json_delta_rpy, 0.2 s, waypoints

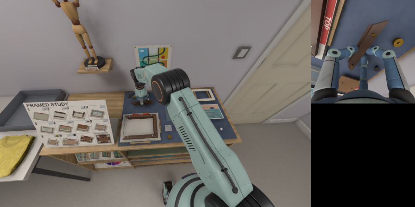R 593 267 54, -1 0 -100, 100 4 -1, 20, tips 0 -22 147, 12 10 145, -12 10 144. Base. Camera 44 205 737, 60 -4 -80, -7 -100 0

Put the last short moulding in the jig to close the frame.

{"arm": {"position": {"x": -24.6, "y": 15.9, "z": 27.3}, "rotation": {"roll": 0.0, "pitch": 0.0, "yaw": 11.1}, "grip": 0.03, "thumb": {"thumb_x": 0.0, "thumb_y": 6.7, "thumb_z": -2.3}, "index": {"index_x": -0.5, "index_y": -4.0, "index_z": -1.1}, "middle": {"middle_x": 0.1, "middle_y": -3.1, "middle_z": 0.0}}}
